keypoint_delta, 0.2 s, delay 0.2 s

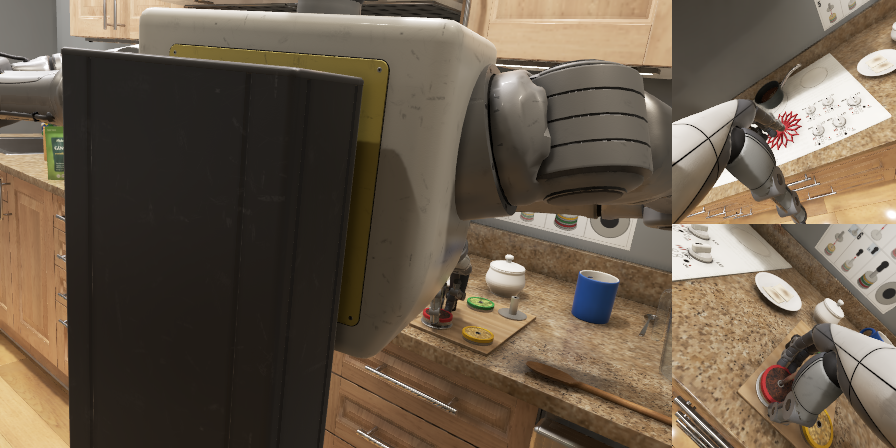R 238 397 962, 0 100 -1, 47 1 88, 49, tips 13 18 134, 26 83 135, 7 82 135, -11 46 60. L -223 147 1147, 0 100 0, -46 0 -89, 104, tips 9 10 133, 25 -112 135, 6 -113 135, -11 -113 131. Base. Camera 424, 3 25 97, 99 -10 0

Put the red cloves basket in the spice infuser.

R500502499498500496502500504t500499500i500502500m500502500r500500500 L500500500 B500500500
